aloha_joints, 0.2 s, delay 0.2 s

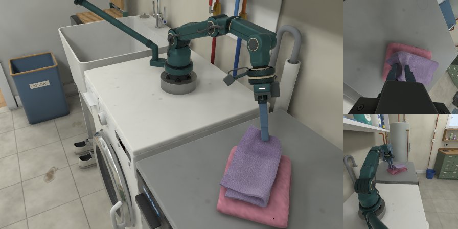R joints -50 58 35 -7 64 -40, 361 338 111, 33 24 -91, 94 0 34, 22. Camera 990 275 595, -77 -24 -59, -29 96 0
[-0.881, 1.014, 0.608, -0.114, 1.116, -0.700, 0.28]

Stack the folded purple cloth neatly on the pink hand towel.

[-0.866, 1.064, 0.480, -0.043, 1.232, -0.732, 0.55]
